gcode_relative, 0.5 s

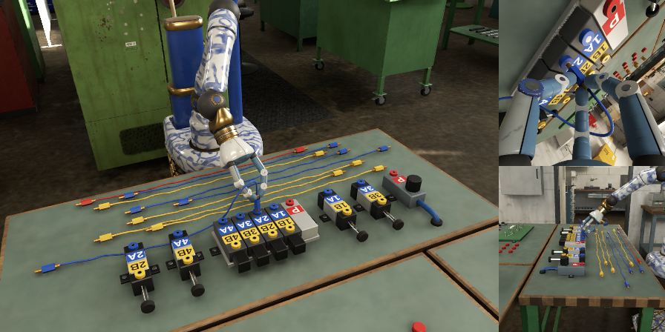R 613 -55 97, 67 16 -73, 70 20 69, 10, tips 0 -17 147, 10 7 145, -9 5 145. Base. Camera 1383 -368 701, -79 31 -53, 39 92 -3

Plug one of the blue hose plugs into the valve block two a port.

G91 G1 X-3.3 Y-1.0 Z-21.5 A0.0 B-0.2 C0.0 S1.2
M100 (thumb) 0.0 -1.1 0.0
M100 (index) 0.2 -1.0 -0.1
